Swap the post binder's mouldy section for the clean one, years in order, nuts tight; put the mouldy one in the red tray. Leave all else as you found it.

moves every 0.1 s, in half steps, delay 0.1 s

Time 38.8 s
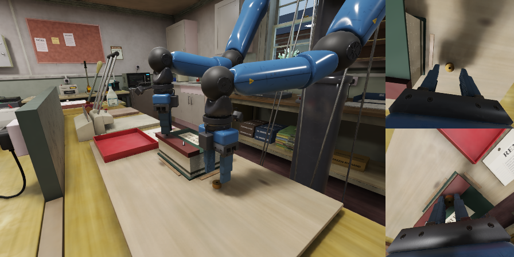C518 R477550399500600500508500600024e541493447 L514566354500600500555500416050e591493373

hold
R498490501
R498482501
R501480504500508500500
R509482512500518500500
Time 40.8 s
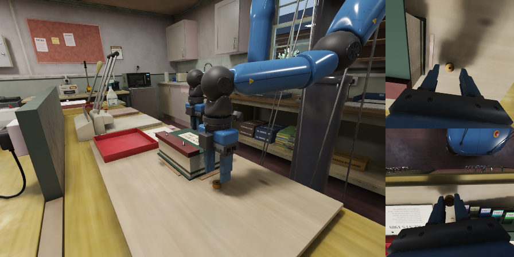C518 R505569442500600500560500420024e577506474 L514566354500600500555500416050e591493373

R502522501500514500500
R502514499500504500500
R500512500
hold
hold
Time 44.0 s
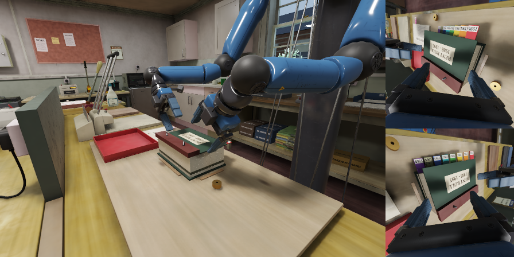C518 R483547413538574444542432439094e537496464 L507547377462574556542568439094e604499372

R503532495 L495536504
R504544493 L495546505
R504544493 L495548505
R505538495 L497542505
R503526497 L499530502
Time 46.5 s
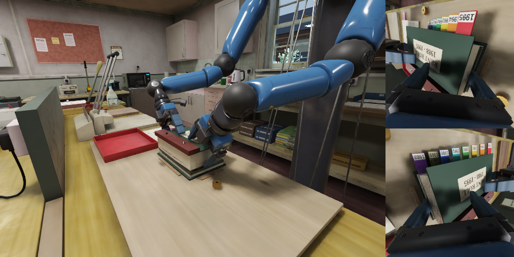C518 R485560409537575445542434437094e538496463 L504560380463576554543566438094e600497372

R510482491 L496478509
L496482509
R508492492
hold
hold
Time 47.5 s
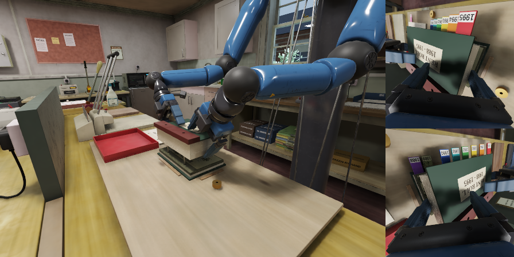C518 R485549409536575445542434437094e540497464 L504549380463575554543566438094e602498373

R508446492 L496446509
R508462492 L496460509
R508476492 L496474509
R509482489 L498482507
R517486487495502497500 L501484504505504503500
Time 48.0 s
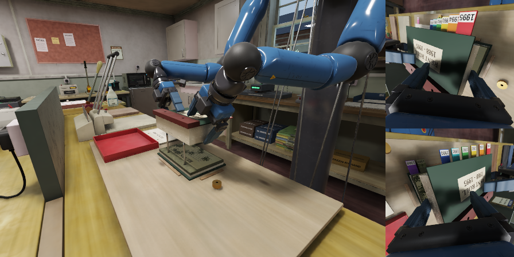C518 R485541409537575445542434437094e540497464 L504541380463575555543566438094e602498373

R535490478495506497500 L516488491505508503500
R555494464495510497500 L534492478505512505500
R576496450495514497500 L550494464505516505500
R594496441495518497500 L563496450503520503500
R604500434495522497500 L570500444503522503500
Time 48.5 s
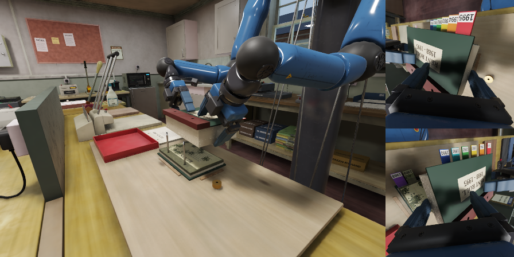C518 R500540400530575441534434433094e556503466 L515540370471575559535566433094e605499369

R606506434495522497500 L572508443505524505500
R601514435493520498500 L568518446505522505500
R597522436493520498500 L565526449505520503500
R595528437493518498500 L565534451504520501500
R592530435493518498500 L566536453505520503500
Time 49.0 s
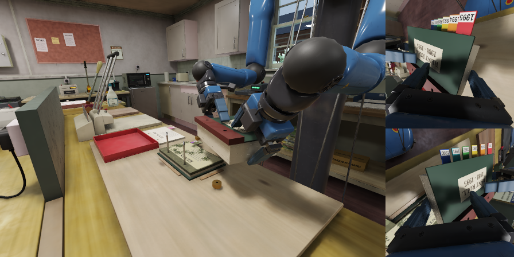C518 R526547385516576437520434427094e578506474 L535547352483575564520566427094e609499363

R590532434495518497500 L566538453505520503500
R590530434493518498500 L566538453504520501500
R588528435493518498500 L566538453504518501500
R584526436493518498500 L563538456504518501500
R575522440493516498500 L556532462504516501500
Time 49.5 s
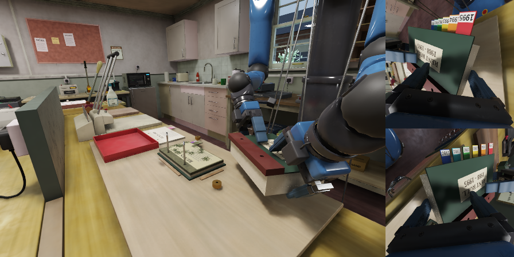C518 R550559371504576435506435424094e581506481 L552558336495575566506566425094e609497355

R564518447493512498500 L550528470504514501500
R557514449491512498500 L545526473504514501500
R550512455492510500500 L539524477504512501500
R534510466494506500500 L528522488
R518508476 L516520500504504499500
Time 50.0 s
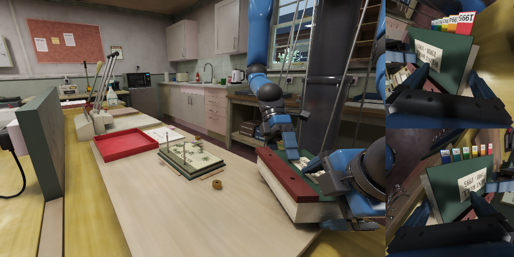C518 R564566361497575434498434425094e579506478 L563565327502575566498566425094e608493347

R508506483 L510518506
R503504487494500500500 L507514511
L503508512
hold
hold
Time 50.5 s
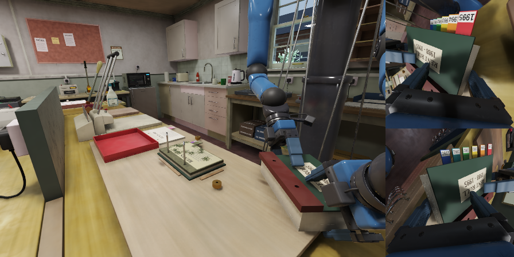C518 R565568360497575434498434425094e578506476 L564568327502575566497566425094e607492346

R500496492496500499500 L505502509
R500496492
L504502507
R500496500 L504502499502500501500
R501496510 L502500491501500504500
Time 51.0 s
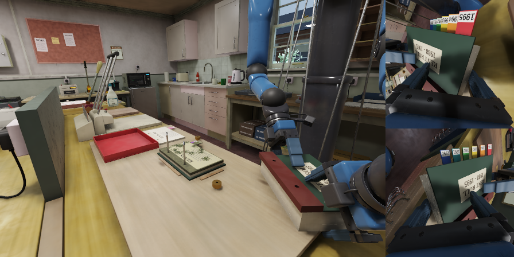C518 R565568360497574433497433426094e579506476 L564569327502575567497567425094e607492345

R501494520 L499500482495500505500
R500492523 L498498478493500506500
R500472515 L500486484494500508500
R500450506 L499472490492500508500
R501430502500498500500 L498454494492500508500
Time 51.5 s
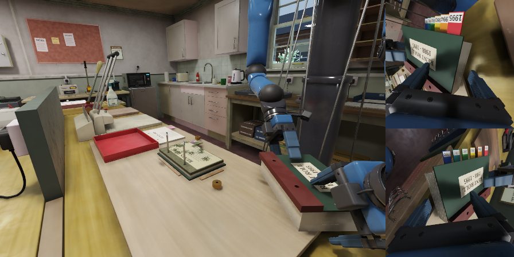C518 R565562364497574432497432426094e580506482 L563566322496578562493562422094e610494347

R500420500504494501469 L499440496492498508500
R492422492519482501500 L498444494490494509500
R480432479531466500500 L495454489486486508469
R459460457534460503500 L494466477482472503500
R438490440533460506500 L492476465478460496500
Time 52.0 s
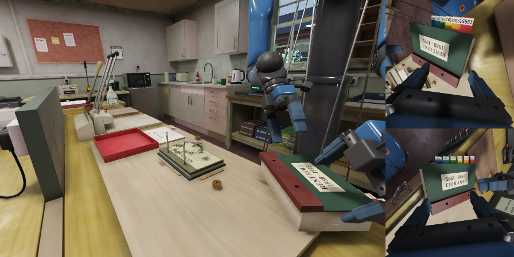C518 R561544360509585448516448416083e576506466 L563552319484585550499550413090e617499355

R428502433533462508500 L493480458476456490500
R426502435532464510500 L493480458476454488500
R432498442528466513500 L495478460477456484500
R441498450524470512500 L500478463478458481500
R457498464517478510500 L500480471483464482500
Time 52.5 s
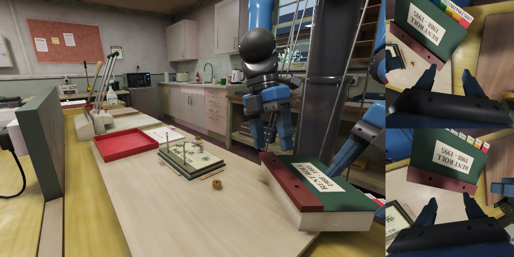C518 R542545342513597478549475417063e562493430 L561546307482596521543527414063e619501359

R473498478510486508500 L501486481489474484500
R487500491 L501492489495488491500
hold
L500498500500500500500
L501498502
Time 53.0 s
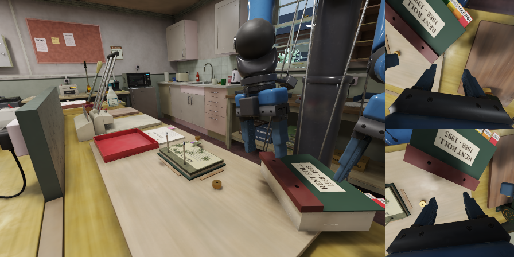C518 R538545339511598484555480419063e560488424 L561544304487598514555519418063e617500358

hold
B500495500
B501485500
R499498502 B502474500
B502465500
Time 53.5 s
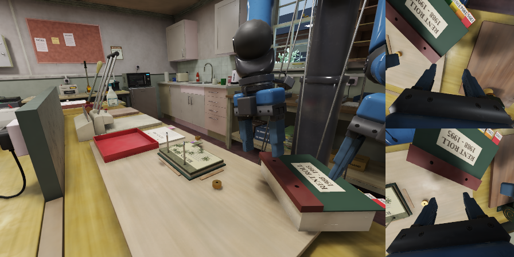C518 R536545343510598484555481419063e556488429 L559545308487598515554520418063e614500363

B502456499
B503449499
B503444500
L500500500 B503439500
B504437500
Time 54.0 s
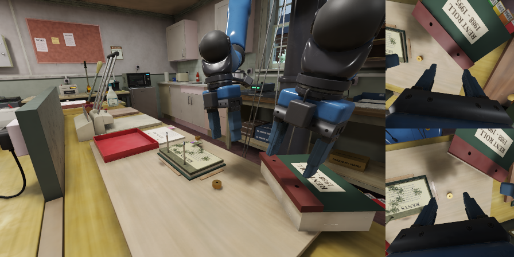C518 R517544368511598484555480419063e539488453 L541545333487598515554519418063e596500387

B504436500
B503436499
B503438499
B503442500
B503447500
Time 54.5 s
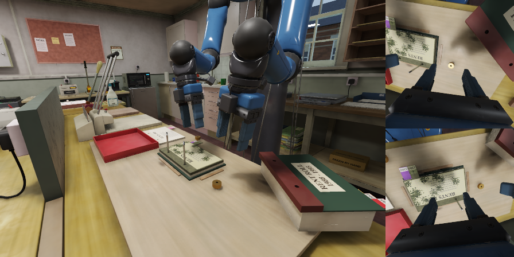C518 R496544397511598483554480419063e518488481 L519544362487598514554519418063e576500416

B503455499
B502463499
B501471500
B501481500
B501491500
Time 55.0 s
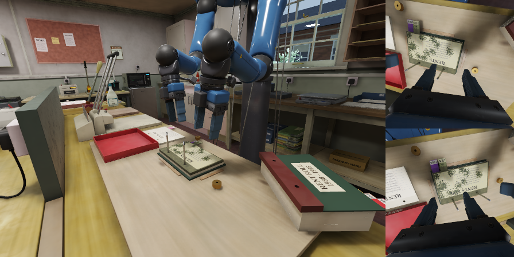C518 R485544413511598483554480418063e507488497 L508544378488598514554519418063e564500431

hold
hold
hold
hold
hold
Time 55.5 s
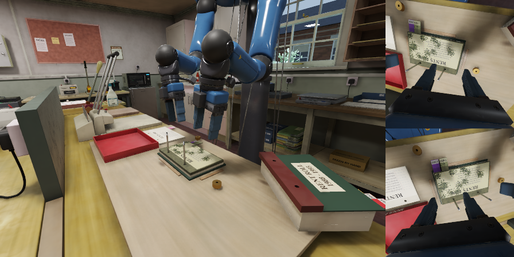C518 R485545412511598484554480418063e507488497 L508545377487598515554519418063e564500432

R499508504 L499506504 B500500500
R500520500 L501518502
R503538495 L503538497502500499500
R505552495 L505554495
R503558497 L503560495501500498500
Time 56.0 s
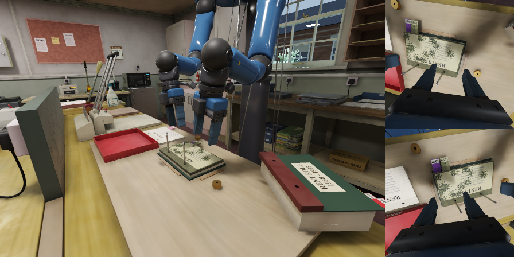C518 R485553412511598484554480418063e507488497 L509553377488598515554520418063e564500432

R501556498 L502556499501500498500
R499542498 L500540500
R500524500 L500524500
hold
R502502499
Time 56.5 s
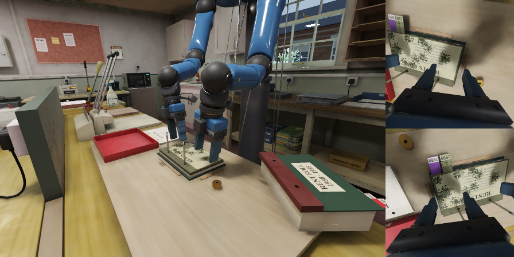C518 R486562412511598484554480418063e506486495 L509562377489598516554520418063e564500431

hold
L501500502
hold
R499508502 L495506505
R499516502 L492514510
R497522503 L496522507
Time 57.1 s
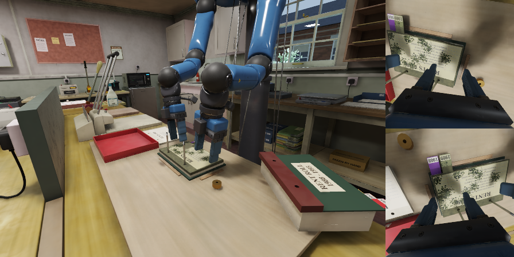C518 R486564412511598484554480418063e506486494 L508564378489598516554520418063e564500432

R497524503 L499528502
R500522500 L501526502
R503518497 L499520502
R505510495 L495512505
R508502490 L492502510
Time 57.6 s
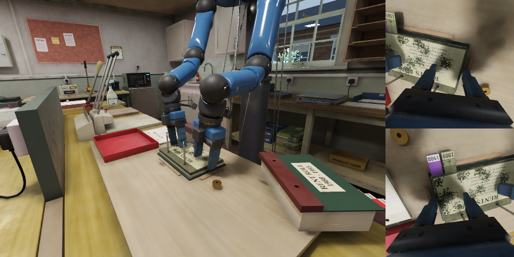C518 R486570412511598484554480418063e505483491 L507570379489598516554520418063e563500431

R507498488 L493498512
R508498490 L493498512
R509490489 L495494512502500499500
R509482489 L495488512
R507472488 L495478512
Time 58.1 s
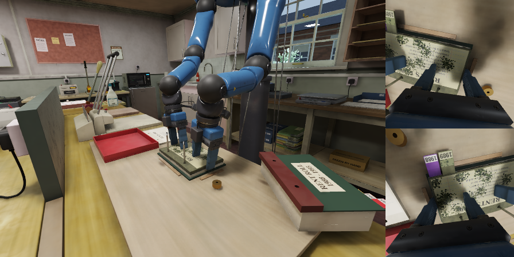C518 R486569411510598485554482418064e505483490 L507569380490598515555518418064e563500432

R507464488 L495470514
R508454490 L495462514
R508448490 L495458514
R508458490 L495466514505500503500
R507472488 L495480514
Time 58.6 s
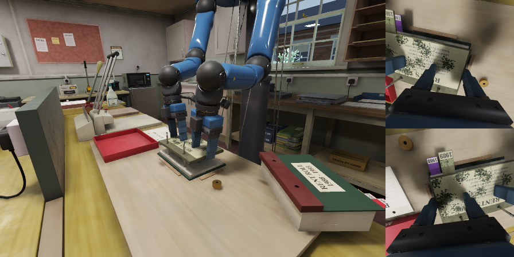C518 R486560411510598485555483418064e507486494 L507559380490598514555517418064e564501433

R507484488 L495492512
R507490488
hold
hold
R507484488 L495490512
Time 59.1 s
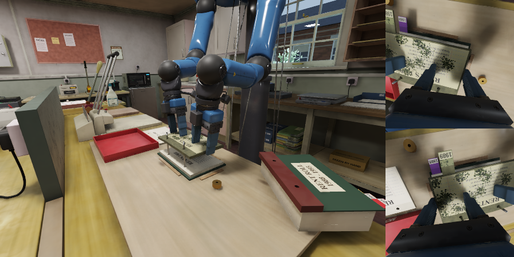C518 R486558412510598486555483418064e507486494 L507558380490598515555518419064e564501433

R507472488 L495478512
R507458488 L495462512
R507448488 L495452512
R509452487 L495456512
R508462490 L495468512
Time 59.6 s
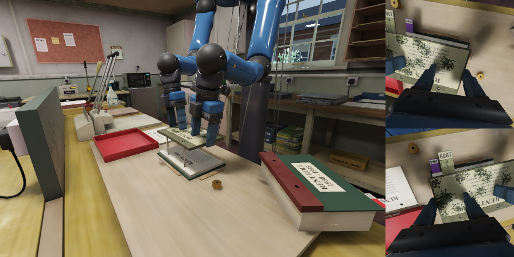C518 R486549411510598486555483418064e507487495 L507549380490598514555518419064e563500433

R506472490 L493478512
R500478492 L488484516
R485478500495498497500 L473484524
R467478509 L455484533
R448480521 L433484543
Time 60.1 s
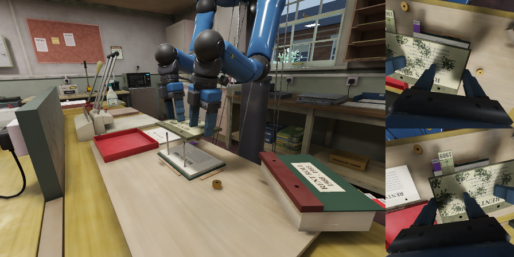C518 R482543413510598486555483418064e505487496 L503543382490598515556518419064e561500432

R432480531 L419484553
R421482536 L408486558
R417486537 L404490559505500503500
R417486537 L404490559
R417486537 L404488559
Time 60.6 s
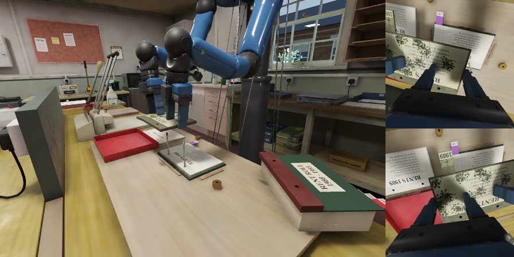C518 R460540424510598485555482419064e495487501 L481540394490598515556518419064e549495432

R417486537 L404488559
R417488537496498499500 L405488561503500503500
R415488538 L403488562
R415486540 L403488562
R417488537 L405488561
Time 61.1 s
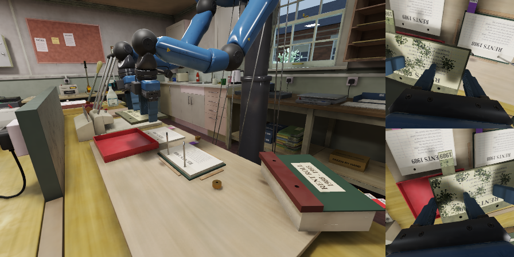C518 R435537437510598485556482419064e483482504 L456537407490598515557517420064e532486433

R421488536 L406488559
R432488531 L417488554
R446490523 L432488546
R466494511 L451490534
R482494503 L469492525
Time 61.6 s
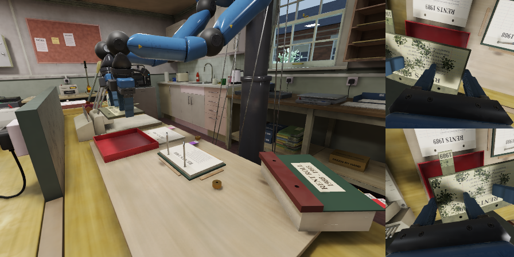C518 R414535448510598485556482419064e471474506 L436535417490598515557517419064e516472434

R497496497 L484494519
hold
L493496512503500503500
hold
hold
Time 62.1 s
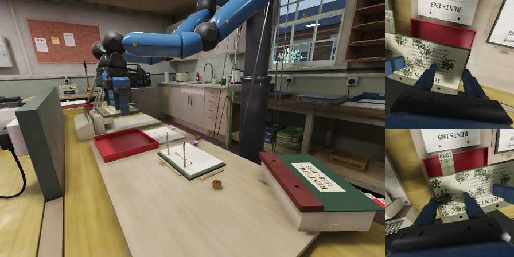C518 R412534449510598485556482419064e470474506 L434535418490598515557518420064e515471435

hold
R508506490e499506498 L495504512e501510502
R509520489e499520498 L495518512e501524502
R509532489e499532498 L494532510e501534502
R507544488e499536496 L492544510e498538501
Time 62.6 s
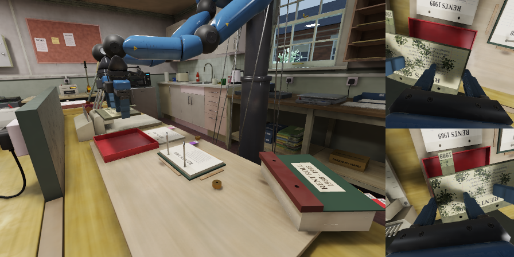C518 R412539449510598485556482419064e470478506 L434540419490598515557518420064e515475435

R508548490e499538496 L492546510e498540501
R508542490e499538498 L493540512e499540502
R508536490e499538498 L493534512e501540502
R508534490e499538498 L495532512e501540502
R509534489e501538498 L495534512e501540502
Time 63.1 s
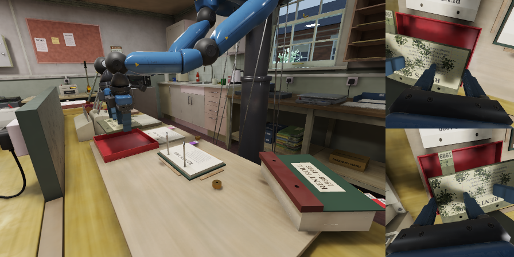C518 R412552449510598485556482419064e470489506 L433552418490598515557518420064e515486435

R509534489e501538498 L495534512e501540502
R508534490e501538498 L493534512e501538502
R508534490e499538498 L493534512e499538502
R508530490e501538498 L493528512e501540502
R509516489e501534498 L495516512e501536502
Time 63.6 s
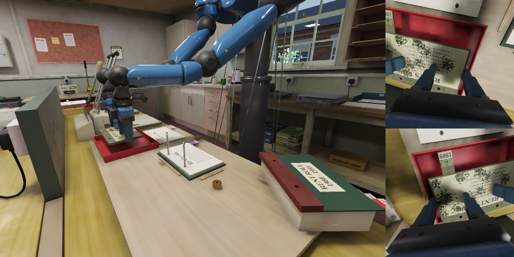C518 R412562449510598485556482419064e470499506 L433562418490598515557518420064e515497435

R509504489 L495504512
hold
hold
hold
R508498490
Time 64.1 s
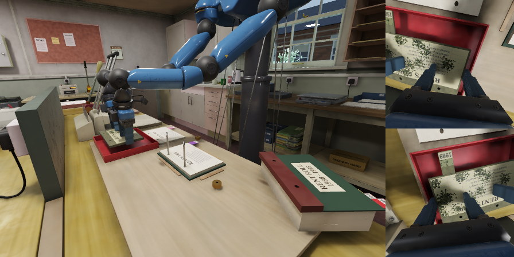C518 R412562449510598485556482419064e470501506 L434563418490598514557518420064e515499435

R508502490 L493500512
R508508492 L493506512
R508518492 L493516512503502503500
R508530492 L493528512
R508534492 L493534512
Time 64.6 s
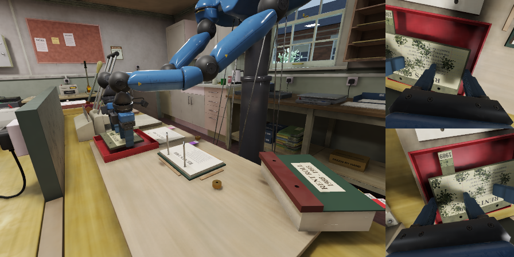C518 R412567449510598485556482419064e470501506 L433567419490598515557518419064e515498435

R508528490 L493528512
R508520490 L494518510
R509514489 L494512510
R509508489 L495506512
L495504512
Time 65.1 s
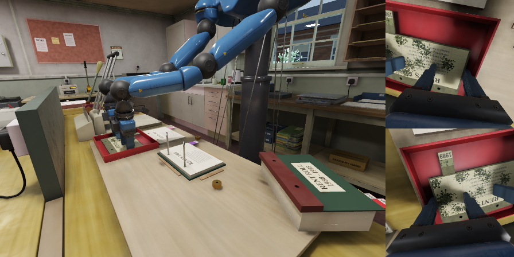C518 R412572449510598485556482419064e469500505 L433572419490598514556518419064e513496434

R508502490
hold
R508500490
R506500492499500498500 L494502510
R503498497502500501500 L499502504500500500500
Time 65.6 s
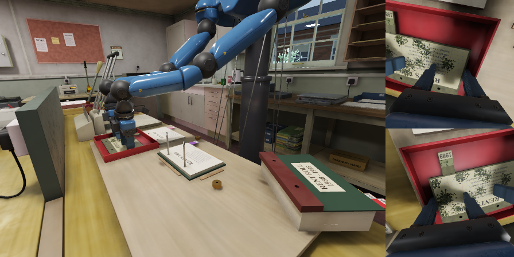C518 R412572449509599486556483419064e469500505 L433572419490598514556517419064e513496434

R501492502505498503500 L502496499495500497500
R501476502 L503480497
R504458505500500500500 L506460498500500500500
R516444514 L514440506
R534444524 L528436517
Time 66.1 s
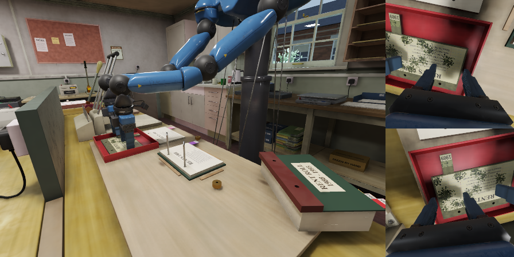C518 R413564451508599488557486419063e472504507 L435564419492599512557514419063e516500436

R556468539498502499500 L550452532502502501500
R571492549497502497500 L570474543
R578506558 L582500550502500501500
R580514559499500496500 L585518554504500501500
R582518558497500497500 L588526555504502501500
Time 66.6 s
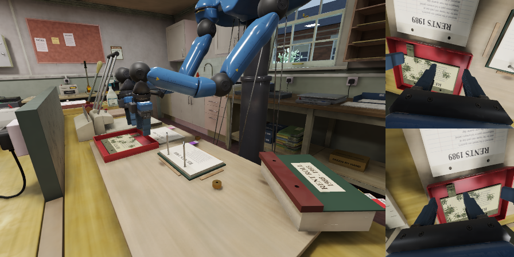C518 R432561465509599486556483419063e488521520 L453559431490599514556517419063e535518443

R580516557497502497500 L585524554
R575516554 L580522551502502499500
R565514547499500498500 L570520543
R544510532499500498500 L550516530502500501500
R526506518 L528510517
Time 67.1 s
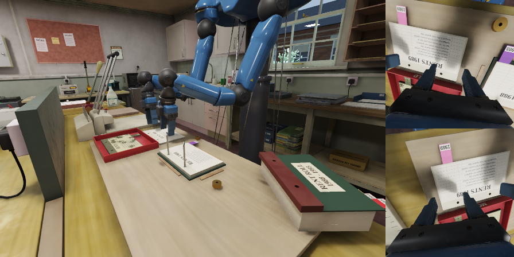C518 R450565478510598484555481419063e505530533 L473565443488598515555519419063e555529451

R510504508499500498500 L510504508
L502502501
hold
hold
R502508499 L500508500
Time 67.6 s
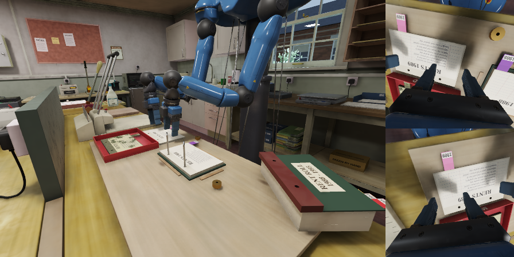C518 R451565479511598483555480419063e506531534 L474566444489598516555520419063e557530451

R504518499 L498518501
R504526499 L498526501
R501530498 L497528503
R501528498 L499526502
R501520498 L499520502
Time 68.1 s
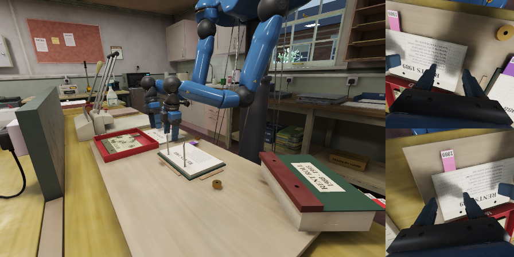C518 R452572478511598484555480419063e508531535 L474572445489598516555520419063e557530451

R505510495 L496510507
R508502490 L493504512
R509502487 L492504515502500499500
R507502488 L491502513
R507496488 L491496513
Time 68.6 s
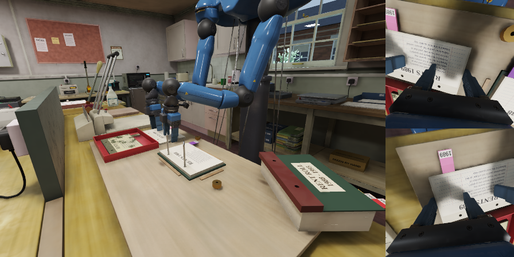C518 R453573477510598485554482418064e508531534 L473573446490598515555518419064e556529452

R505490488 L493490512
R505482488 L492480510
R508476490 L492474510
R508478490 L493476512
R508482490 L493480512
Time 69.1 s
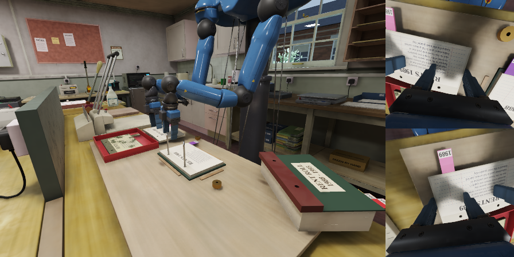C518 R453569477510598486554482418064e508531534 L473569446490598514555517419064e555529452

hold
L492494510
hold
hold
R508494490 L492492510
R508482490e500486500 L493482512e498486501
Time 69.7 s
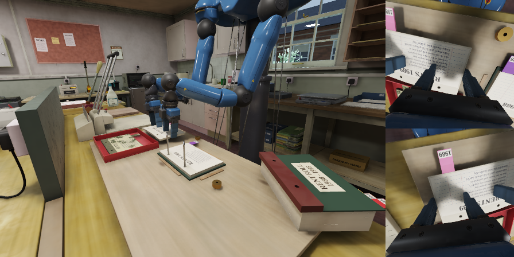C518 R453568477510598486554482418064e507531533 L473568446491599514555517419064e555529452

R508468490e502470499 L493468512e500470500
R508456490e500460500 L492454510e498460501
R508448490e499458498 L492446510e498458501
R508448490e499458498 L492448510e498458501
R508454490e500460500 L492452510e498458501
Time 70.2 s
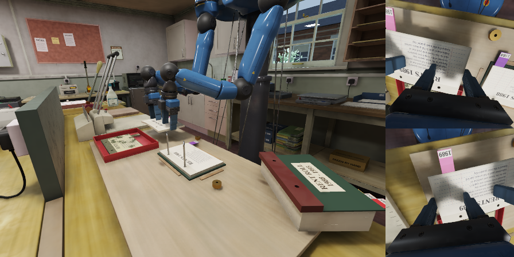C518 R453556477510598486554482418064e507521533 L473556446490598514555517419064e555519452

R507460488e500460500 L492456510e500460500
R505458488e500460500 L492456510e500460500
R508458490e500460500 L493458512e500460500
R508460490e502460501 L493458512e500460500
R508460490e502460501 L493458512e500460500
